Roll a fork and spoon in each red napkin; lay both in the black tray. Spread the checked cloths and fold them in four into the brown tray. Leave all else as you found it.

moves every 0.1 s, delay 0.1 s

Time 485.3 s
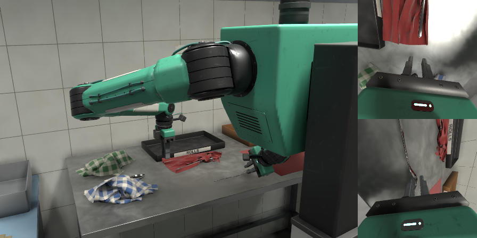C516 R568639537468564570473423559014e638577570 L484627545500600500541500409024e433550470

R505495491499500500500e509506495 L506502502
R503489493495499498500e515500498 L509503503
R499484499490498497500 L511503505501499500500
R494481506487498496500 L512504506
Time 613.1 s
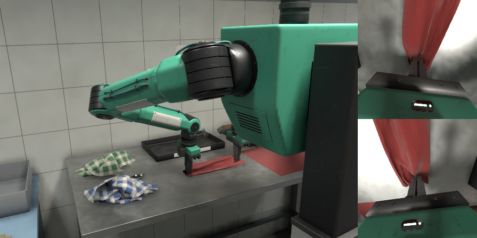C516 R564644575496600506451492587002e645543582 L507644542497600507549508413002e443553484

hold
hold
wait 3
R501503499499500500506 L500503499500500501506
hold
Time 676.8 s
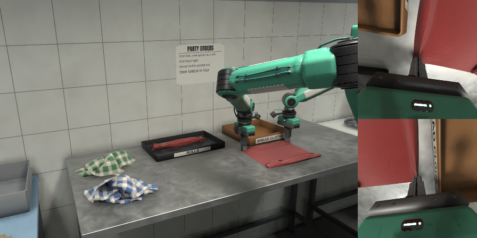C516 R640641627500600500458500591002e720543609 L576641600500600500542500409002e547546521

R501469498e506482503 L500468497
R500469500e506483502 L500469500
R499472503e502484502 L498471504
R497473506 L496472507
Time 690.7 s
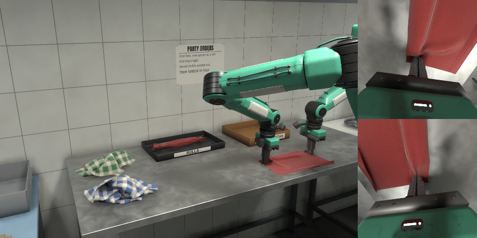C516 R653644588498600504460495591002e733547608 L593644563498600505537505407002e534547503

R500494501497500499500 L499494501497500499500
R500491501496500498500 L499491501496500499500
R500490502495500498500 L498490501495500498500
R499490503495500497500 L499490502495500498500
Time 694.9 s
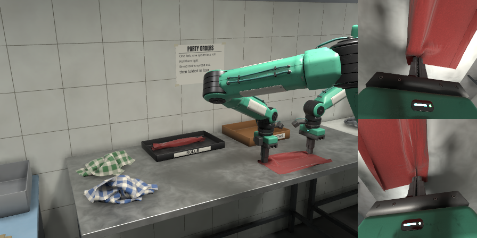C516 R653643588499600501460498592004e733546609 L592643563500600500537500407002e534546504

hold
hold
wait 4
R500497497501501500500
R499494496502501501500
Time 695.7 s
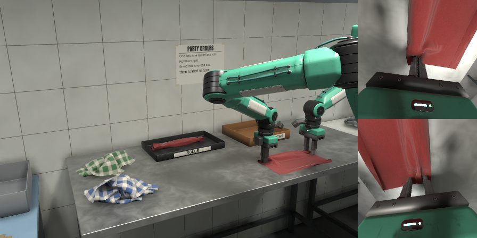C516 R653643588499600501460499592030e733546609 L592643563500600500537500407002e534546504

R499493495503501501500
R500494495
R500496496
hold
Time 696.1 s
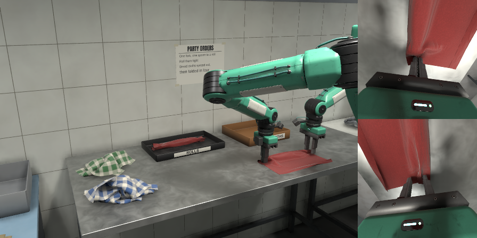C516 R652640587498600504461495592030e732545609 L592643563500600500537500407002e534546504

hold
hold
R500503500501501500504
R500504500
R500506500
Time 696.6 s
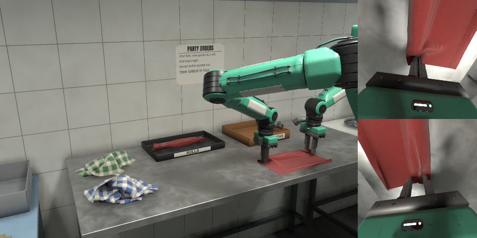C516 R652640587498600504461495592030e732545609 L592643563500600500537500407002e534546504

R500507500
R500507500500501500500
R500507501
R499506501
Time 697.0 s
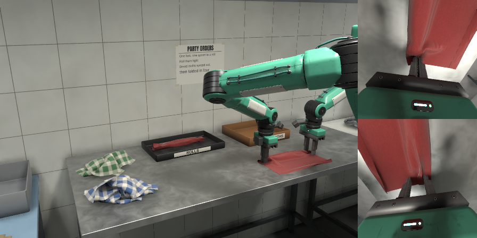C516 R652643587498600505463495593034e732546609 L592643563500600500537500407002e534546504

R500505500
hold
hold
R501504499500500500497
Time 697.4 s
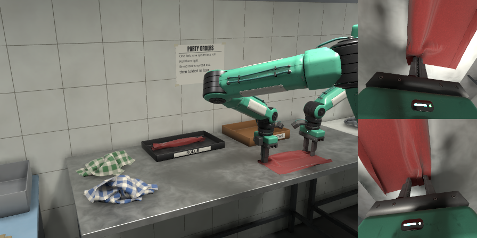C516 R652644587498600505463495593034e731547609 L592643563500600500537500407002e534546504

hold
R501504500500500501497
hold
R501504499501501500497
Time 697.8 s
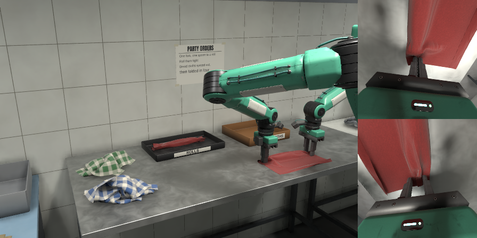C516 R652644587498600504463495593028e732547608 L592643563500600500537500407002e534546504

hold
R501504499500500500497
hold
R502504499500500500497
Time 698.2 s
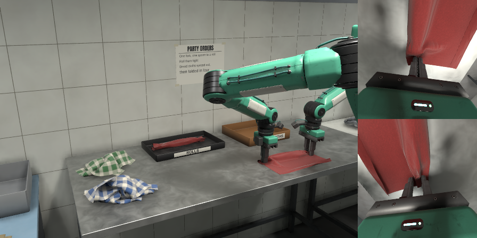C516 R652644587498600505463495593022e732547608 L592643563500600500537500407002e534547504

hold
R502504499500500500497
hold
R502504499500500499497
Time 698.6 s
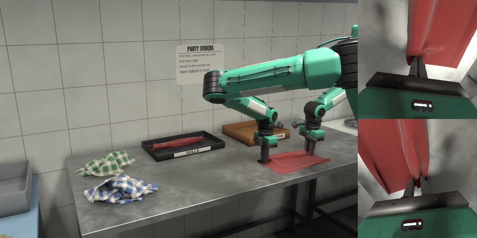C516 R652644588498600505463495593017e732547608 L592643563500600500537500407002e534546504

hold
R501504498500500500497
R502504498500500500500
R502504499500500500497
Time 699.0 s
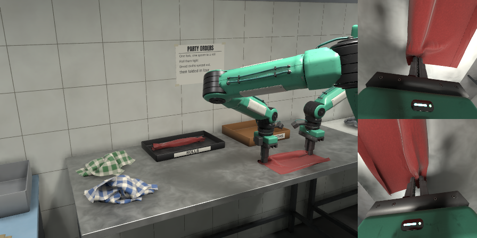C516 R651644588498600505463494593012e732547608 L592643563500600500537500407002e534546504

Re498497501
R502504499499500499497
hold
hold
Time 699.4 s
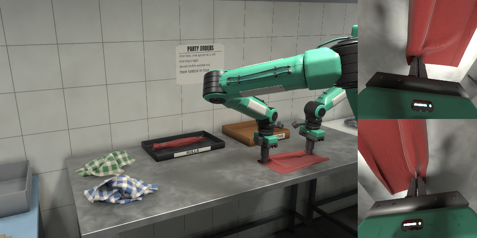C516 R652644588498600505463495593004e731546609 L592643563500600500537500407002e534547504

R501504498500500500500
hold
R502504499500500500496
hold
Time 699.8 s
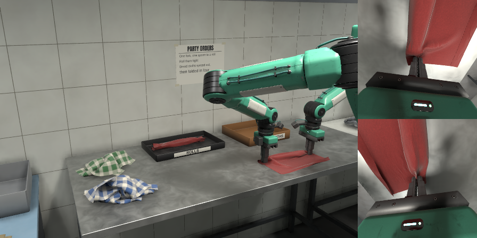C516 R652644588498600505463495593004e731546609 L592643563500600500537500407002e534546504

hold
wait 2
R502504499500500499508
hold
hold
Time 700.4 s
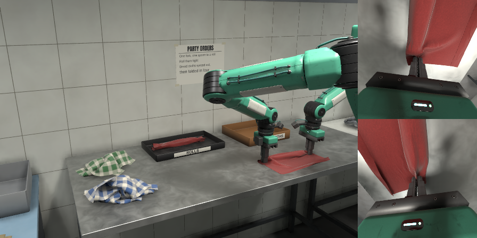C516 R652644588498600505463494593004e731546609 L592643563500600500537500407002e534546504

hold
hold
hold
R501504499500500500506
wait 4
R502501499499500499500 L500499500
R502499500498500499500 L499497500
R501495501497500499500 L499494501499500500500
R500491501496500498500 L500492501498500499500
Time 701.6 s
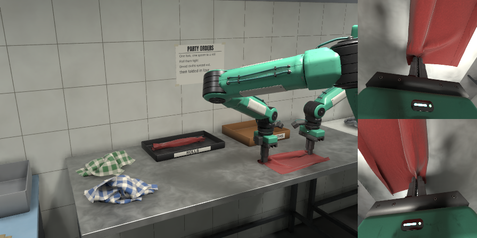C516 R652644588498600504463496593004e731546609 L592643564500600500537500407002e533546504

R500489502495500498500 L500492501497500499500
R500490503494500498500 L499493501496500498500
R500491503494499497500 L499493501495500498500
R499490502494499497500 L499493502495500498500
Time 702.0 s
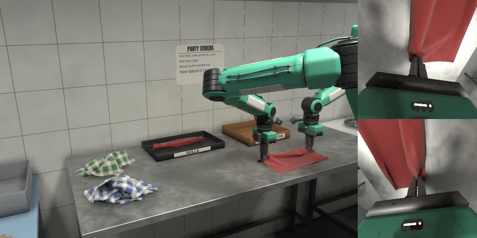C516 R652639589501600496463504593004e732543609 L591639564502600495537495407002e533544505

R498491501495499498500 L499494501496500499500
R499494501497500499500 L500495500497500499500
R500498500498500499500
hold
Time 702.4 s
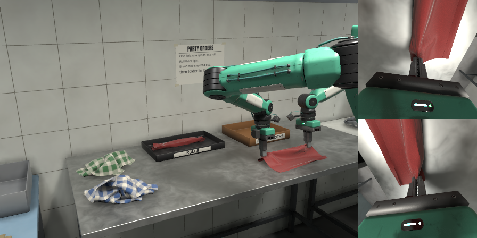C516 R651636590504599489462512592004e731542610 L591636565505599489537488408002e534543506

hold
hold
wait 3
L500500500
R501500499
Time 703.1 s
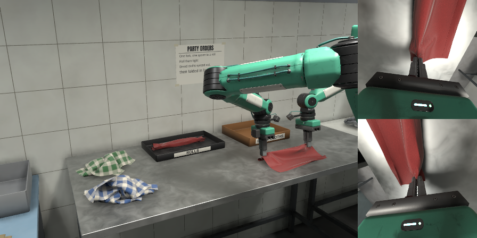C516 R651635590505599488462513592004e731542610 L591636565505599489537488408002e534543506

R500498500499500500500 L500498500498500499500
R499495501497499499500 L499495501496500498500
R499491503494499497500 L498491503494499498500
R498490504492499496500 L498490504493499497500
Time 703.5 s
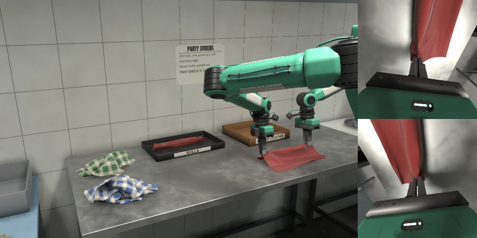C516 R651634591506599485461516591004e731542610 L591634566507599485537483409002e534543507

R498493505492499496500 L498493505492499497500
R497498506491499496500 L497498506491499497500e509501512
R496502508491499496500 L496502508491499496500e511505513
R495504509491499496500 L495505509491499496500e512507513
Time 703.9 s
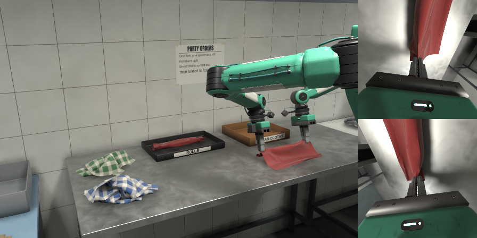C516 R650631593512595472462530587004e728542610 L589632569512595472537470412002e537543510

R495506508492499496500 L496507509491499496500
R495507508492499496500 L496507509492499496500
R497508508492500496500 L496508507492499497500
R497508506492500496500e483508497 L497509506492499497500
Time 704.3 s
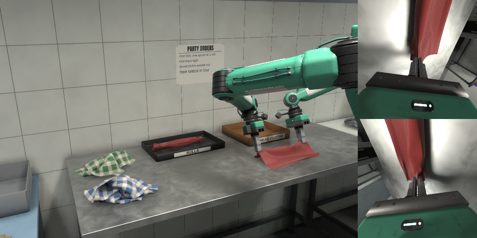C516 R648634598518590460463544582004e722546609 L588634573518590460536457417002e543547516

R497509506492500497500 L497509507492499497500
R496510507493500497500 L497510507493499497500
R497510506493500496500 L497510507493500497500
R497510506494500497500 L497510506493500497500
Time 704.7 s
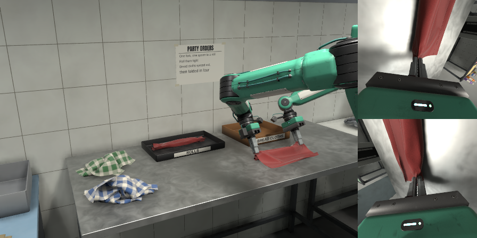C516 R646637600522584451465554577004e715550608 L586638576522585451535447423002e550552521

R498509504495500498500 L497509505495500497500
R498506503496500498500 L498507503497500498500
L500504500498500500500
L500501499
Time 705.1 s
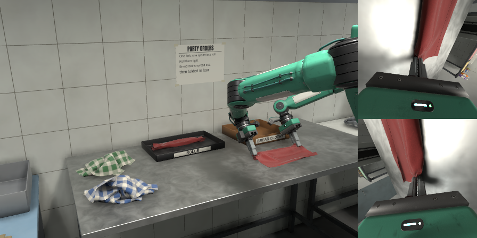C516 R645641603525579444467562572004e709555605 L585641578526579444533439428002e558557526

L500500499
hold
R501501499500500500510 L500501499500500500511
hold
hold
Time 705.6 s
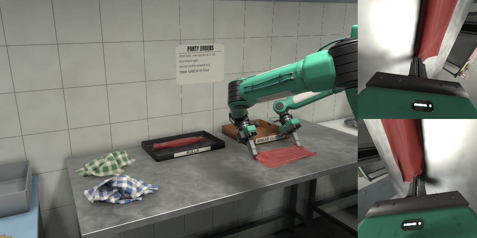C516 R645641603525579444467562572010e709555605 L585642578526579444533438429006e558557526

R500500499
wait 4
R499497502501500500500 L499497502501500500500
R498494505502500501500 L498493505502500501500
R497491506505500502500 L497490505505500502500
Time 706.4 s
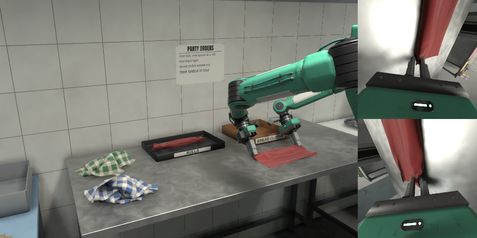C516 R645640603525579444467561572014e708555605 L585641579526579444533439428013e558557526

R498490505507500504500 L498489503508500503500
R499489501510499505500 L500489500511500505500e479481490
R502491498513500506500 L502491497512500506500
R502492497514500507500e520480507 L502491495513500507500
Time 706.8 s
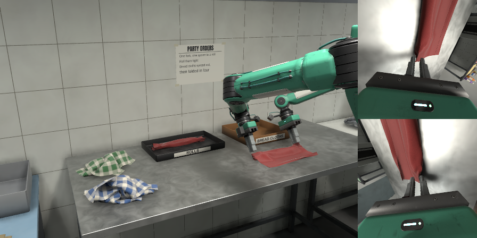C516 R644636606522585453464552578014e712550607 L584637581522586453536449422013e552551523

R503493497514500507500 L503492494514500506500
R503495495514500506500 L504495493514500506500
R504499493514500506500 L504499491514500506500
R505502492514500507500 L505501490514500506500
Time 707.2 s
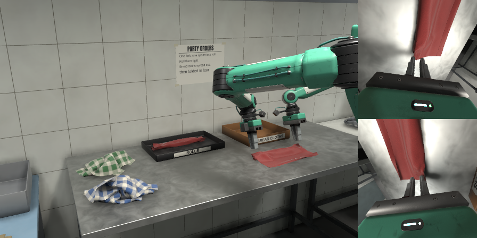C516 R645633604513595472460531587014e721542610 L585633578513595472539469414013e542544516

R505502492513500507500 L506502490514500506500e487489487
R505501492513500506500 L506502490514500506500
R505502492513500506500 L505501491513500506500
R504502493511500505500e508493501 L504501492511500505500
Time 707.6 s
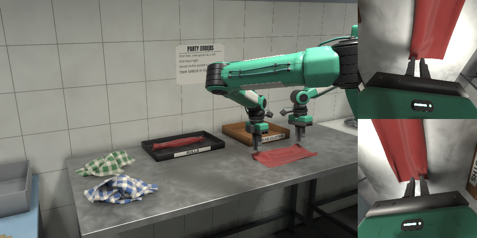C516 R647633601504600492458509590014e728539610 L587634575503600493541492409013e536540510

R503501495508500504500 L503501494508500504500
R501500497 L502501497
R501501499501500501500
hold
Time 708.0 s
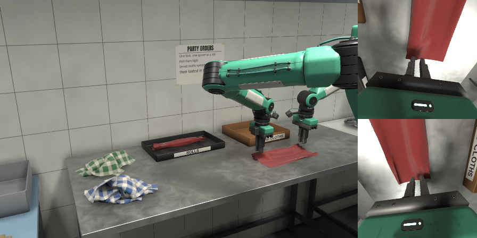C516 R648633599498600504458495591014e730537610 L588634572498600505541505409013e534539507

hold
R500503499500500500519 L500503499501500500516
R499506500 L500506500
R499510501 L500510500
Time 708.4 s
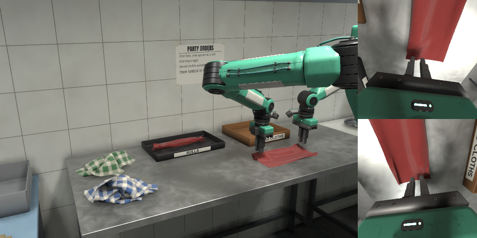C516 R648634599497600505458495591022e731538610 L588634573498600505541505409026e534539507

R499512502 L501512500
R499513502500499500500 L501513500
R498513502 L501513501
R498513502 L501513501500500500500
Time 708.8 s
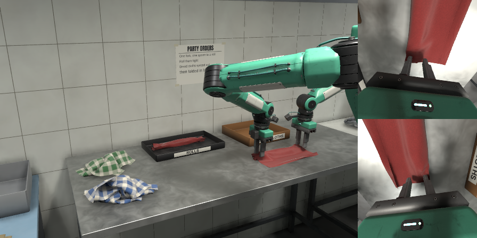C516 R647639600498600504458495590033e729541610 L588639573498600505541506409029e535542508

R498513502 L500513500
R499511501 L501511500
R499507501 L501508500
R500504500
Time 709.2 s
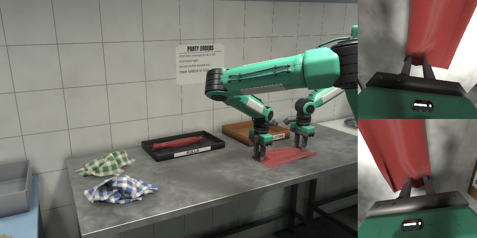C516 R646644601498600504457495590033e727544609 L588644574498600505541505409029e536545508

hold
hold
hold
R501504500501499500497 L500504499499500500497
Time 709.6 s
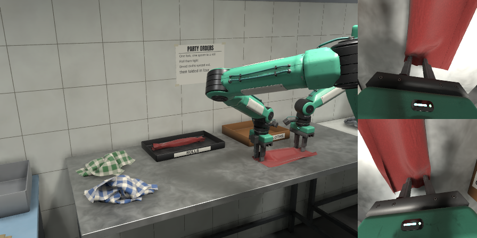C516 R646644601498600504457495590033e727544609 L589644574498600505541506409029e536546509

hold
hold
R501504500500500500497 L500503498500500499497
hold
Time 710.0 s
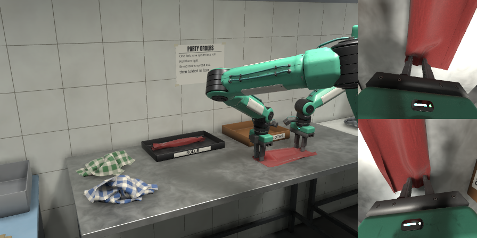C516 R646644601497600505456495590030e727544609 L589644574497600505541506409026e537546509

R501504500500501500497 L501504498500500500497
hold
R501504499501500500497 L501503498499500500497
hold
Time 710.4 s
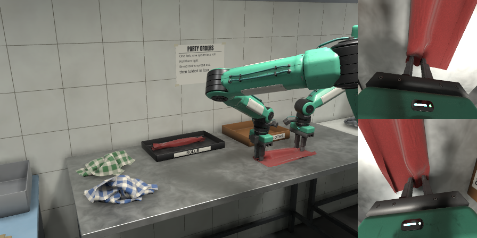C516 R646644602497600504457495590022e727544609 L589644574497600506541506409018e536546509

R501504499500500499497 L500504498499500499497
hold
R501504499500500500497 L500504498500500500497
hold
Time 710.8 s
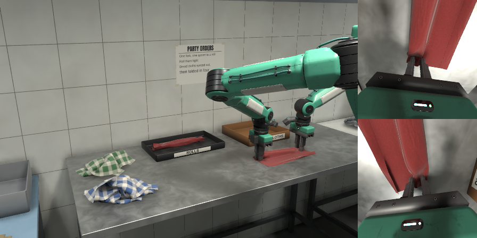C516 R646644602498600505457495590019e727544609 L589644574498600505541506409015e536546508

R501504499500500500497 L500504498499500500497
Le501498502
R502504499500500500497 L500504498499500500497
hold
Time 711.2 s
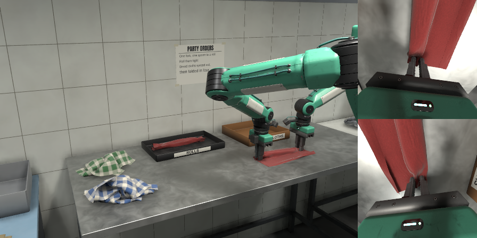C516 R646644602497600505457494590012e727544609 L589644574498600505541506409007e537545509

R502504498499500499497
hold
R501504499 L500504498
hold
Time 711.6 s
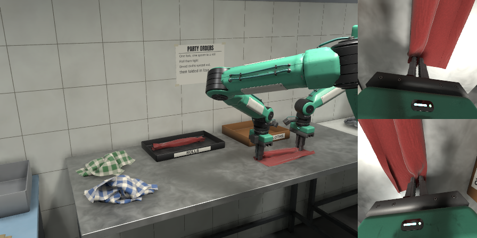C516 R646644602497600505457495590010e727544609 L589644574497600505541506409007e537545509

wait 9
R501504499500500500497 L500504498500500499497
hold
hold
hold
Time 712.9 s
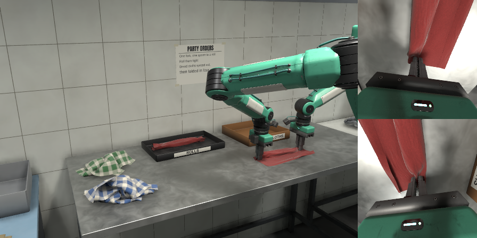C516 R646644602497600505457494590007e727544609 L589644574498600505541506409003e536545509

hold
R502501499499500499497 L499501498498500500500
R502498499497500498500 L499497499497500499500
R501494500496500497500 L499492500496499498500
R501488500495500497500e497492501 L499487499495499497500
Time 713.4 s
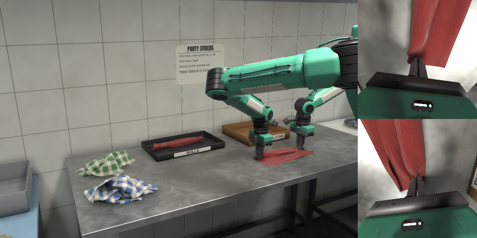C516 R646643602498600503457497590004e727544610 L588644574499600503541503409003e537545509

R501485499494500497500e497489502 L500485499494500497500
R501486499494500497506 L500486499493500497500
R501489499494500497500 L500490499494500498500
R500492500496500498500 L500492499496500499500
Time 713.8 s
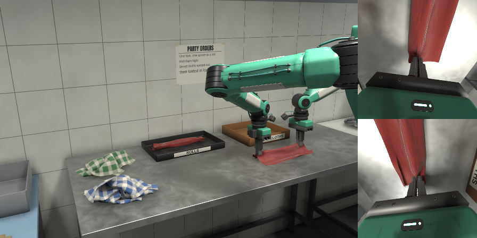C516 R646637602502600494457506590004e727540610 L588638574503600494542493409003e536542510

R500496499498500499500 L501496499498500499500
hold
hold
hold
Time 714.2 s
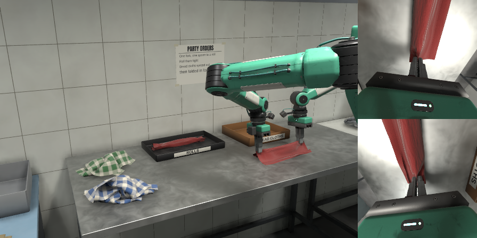C516 R646635602504599490457511590004e726539610 L588635574505599490542489410003e537541510

hold
L500500499
hold
hold
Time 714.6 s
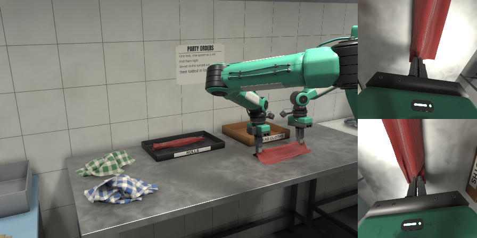C516 R646635602504599490457511590004e726539610 L588635574505599490542489410003e537541510

hold
R500495500501500500500 L500496500501500501500
R500489501502500500500 L499490500
R500482502502500501500 L499483501502500501500
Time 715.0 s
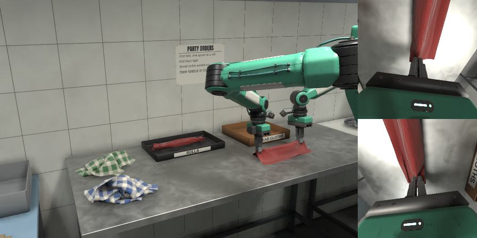C516 R646633602504600491457510590004e726539610 L588634574504600491542490410003e536541510

R499479503503500502500 L499478502503500501500e497485499
R498478505504500502500 L497477505504500502500
R496478507504500502500 L495478507504500502500
R494479508505500502500 L494479509505500502500
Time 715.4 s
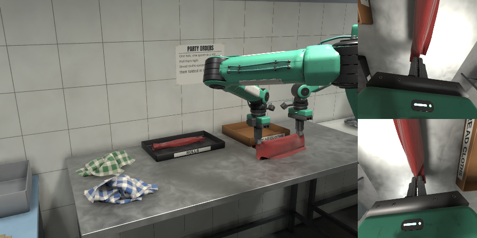C516 R645624604502600496457504590004e729534611 L587625576502600496542496409003e535535509

R493479511506500502500 L492479511505499503500
R493479512506500503500 L492479512505499503500
R493480511505500503500 L492480512506499503500
R494484509504500502500e498487501 L494485509505500502500
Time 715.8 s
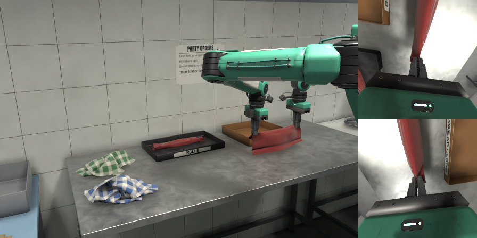C516 R642615609498600504457495590004e730529611 L584615581498600504543504410003e533530508

R496489506503500501500e499492500 L496489506503500501500e500490501
R498494503e500495500 L498494503e501491502
Re499498500 Le500496500
hold
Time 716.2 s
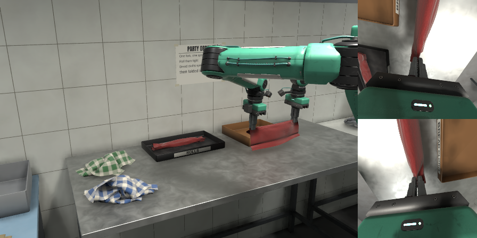C516 R640611612496600507457492590004e729525611 L582611584497600508543508410003e533526508

hold
hold
hold
hold
